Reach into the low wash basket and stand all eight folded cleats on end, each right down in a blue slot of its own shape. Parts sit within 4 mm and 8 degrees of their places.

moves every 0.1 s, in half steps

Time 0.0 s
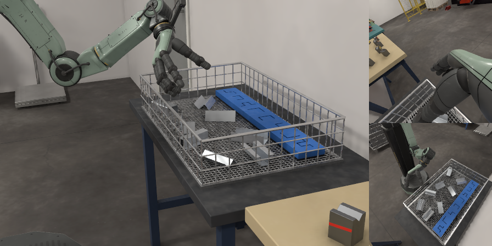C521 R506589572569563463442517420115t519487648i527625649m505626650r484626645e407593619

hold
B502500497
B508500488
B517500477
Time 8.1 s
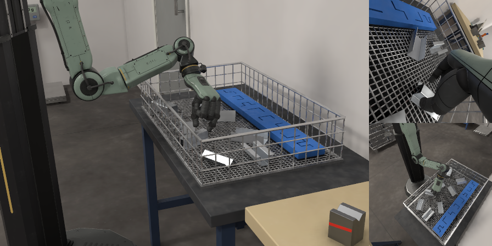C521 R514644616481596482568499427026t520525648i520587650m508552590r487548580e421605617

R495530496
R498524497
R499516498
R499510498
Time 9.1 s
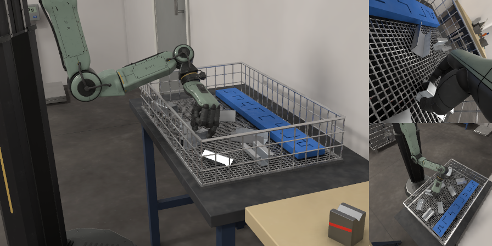C521 R513650615481597482568499427025t520525648i520587650m508552590r487548580e419605616

hold
Rt500504500i500496500
Rt500503500i500496500
Rt500503500i500496500
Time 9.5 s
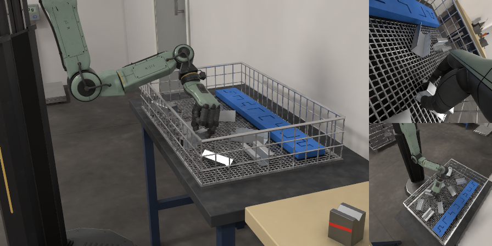C521 R513650615481597482568499427019t519530648i520583650m508552589r487548580e419605617

Rt500503500i500496500
Rt500503500i500496500
Rt500504500i500496500
Rt500504500i501495500
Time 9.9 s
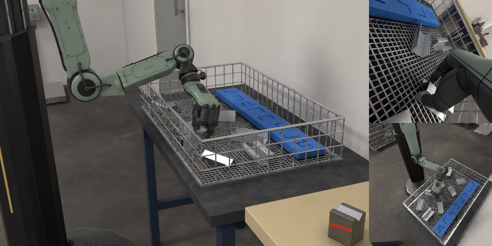C521 R513650615481597482568499427013t519533649i520578650m508552589r487548580e419605617

Rt500501500i500498500
Rt501503499i501496499m500500498r500500498
Rm500500496r500500496
R500494500t501506499i501494499
R500488500t500506499m500500496r500500496
R501480502503502498500m500500496
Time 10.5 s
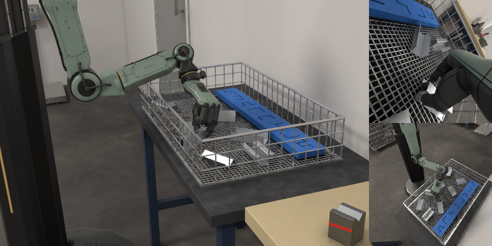C521 R513649615481597482568499427012t520534649i521577650m508552586r487548576e420605617

R502472503506502494500t500505499r500501497
R505466504510500490500
R505464504514500485500
R505464504518500480500
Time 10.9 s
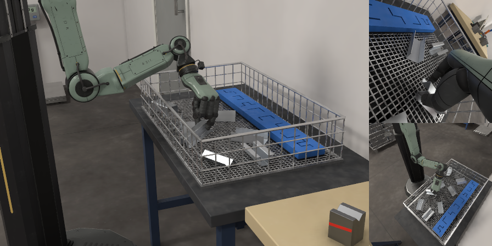C521 R514642616489599489567499426012t520534649i521577651m508552582r487549573e417606616

R503468505520500479500
R505470504520500479500
R505470504520500479500
R505470504520500479500
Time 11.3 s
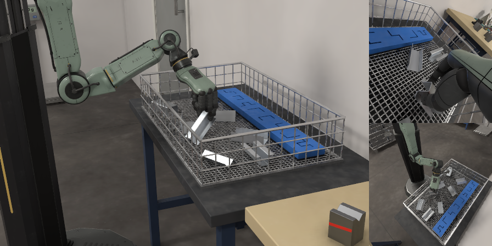C521 R516635618506600505567500426012t520534649i521577651m508552582r487549573e410606613

R503470505520500479500
R502468503518500483500
R501468502513500486500
R503472501508500491500
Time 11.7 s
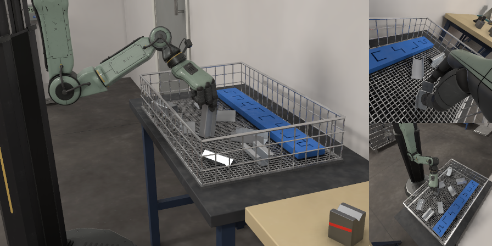C521 R517629619518597517568500426012t519534649i521577651m508552582r487549573e404606612

R501482502
R500490500502500499500
hold
hold
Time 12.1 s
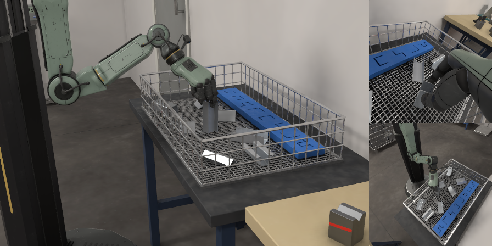C521 R517625619521596520568500426012t519534649i521577651m508552582r487549573e404606612

hold
R507490496500502500500t502510498i501490497m500501499
R517482493500504500500t502518496i502483495m500501498r500501499
R532476484500506500500t503522494i503478493m500500497r500501498
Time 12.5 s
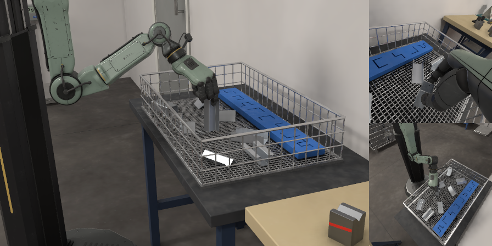C521 R519624619522596520566500425012t520534649i521577650m508553581r487550572e407606612

R549474474499510498500m500500496r500501497
R565474465499512498500t503522493i504478492r500501497
R576472460500514500500m500501497r500501497
R583474456500516500500
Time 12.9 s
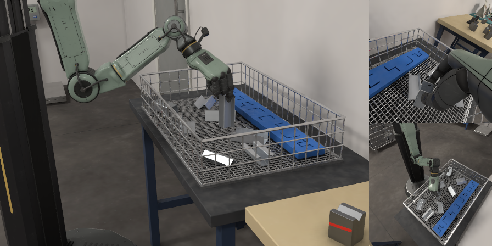C521 R533618611524596518560500420011t520535649i521576650m508553577r486551569e423605614

R587478454497516499500
R587480452497518499500
R587484452499518498500
R588488453498518497500
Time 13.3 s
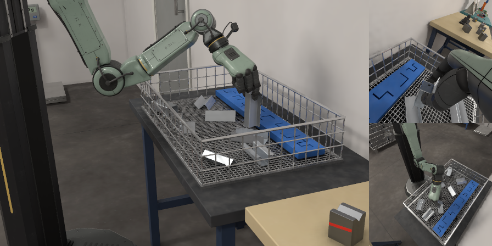C521 R553614600525596514549500413011t520535649i521576650m508554576r486551568e443600614

R588492453498518497500
R588496453499516498500
R588500456499516498500
R583504456498516497500
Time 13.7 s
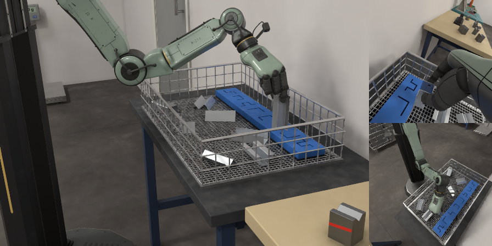C521 R572613589527596511537500407011t520535649i521576650m508554576r487551568e461591611

R575510461498516497500
R558520469499512498500
R543528478499508498500
R523530489
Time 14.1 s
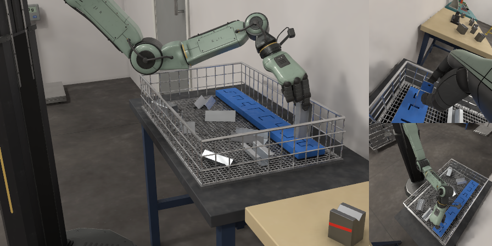C521 R586618581528596508528499404011t520535649i521576650m508554576r487551568e473582609

R506526499498502497500
R498516501
hold
R498500501
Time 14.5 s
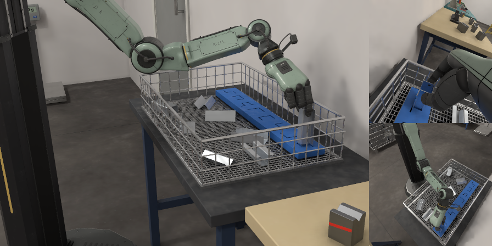C521 R587621581530595507528498404011t520535649i521576650m508554576r487551568e473583609

hold
hold
R498502501501498497500
R498506501501498495500
R498508501
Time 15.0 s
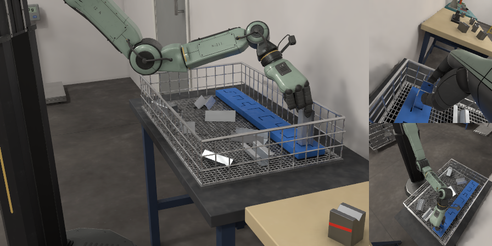C521 R587622581531595507528498404011t520535649i521576650m508554576r487551568e472584609

R500508500
R500510500
R500508500
R500508500
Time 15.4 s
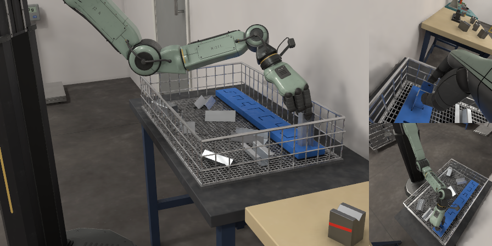C521 R587625581532595507528498404011t520535649i521576650m508554576r486551568e471584609

R500510500
R500510500
R500508500
R498508501
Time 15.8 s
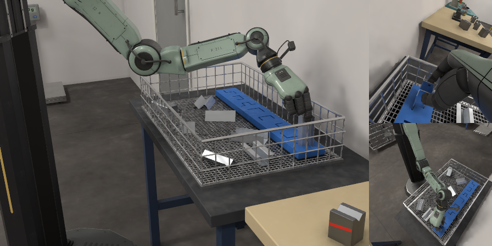C521 R587627581532595507528498404011t520535649i521576650m508554576r487551568e471584609

R497508499
R499508498
R500508500
R500506500
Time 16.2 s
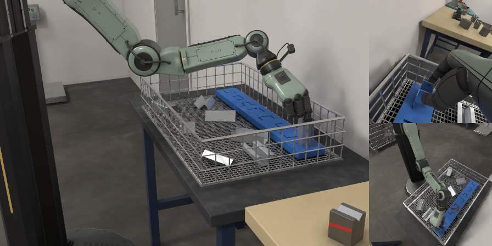C521 R587629581532595507528498404011t520535649i521577650m508554576r486551568e471584609

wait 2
Rt501511497i501489497
R500502500t499500500i500499500
R500500500t500499500i500501500
hold
R500498500t500499500
R500496500i500501500
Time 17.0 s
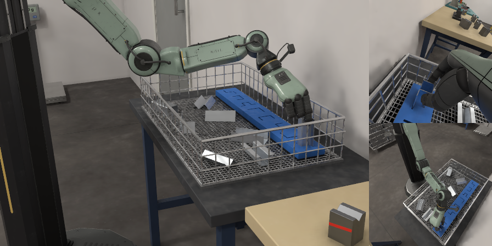C521 R587629581532595507528498404014t520533649i521579650m508554576r486551568e471584609

R500492500t500495500i499505500m500500501r500500501
R500486500t500492500i499509500m500499506r500498505
R500478500m500500507r500499506
R501472502m500500507r500499506
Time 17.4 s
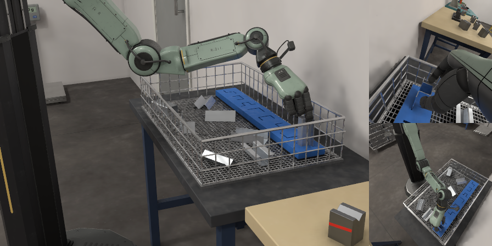C521 R587626581532595507528498404023t520527649i520586650m508553580r487550571e471584609

R501470502i500501500m500500507r500499506
R500474500m500499506r500499505
R500484500r500499504
hold
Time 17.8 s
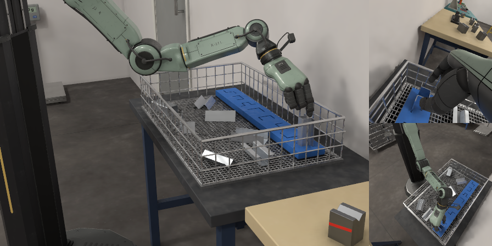C521 R587620581532595507528498404026t520525649i520588650m508552588r487549578e472584609

hold
R491492508500494500500t500499500i500501500
R477488520500486500500t500495500i500504500
R457496537501476497500t500492500i500507500
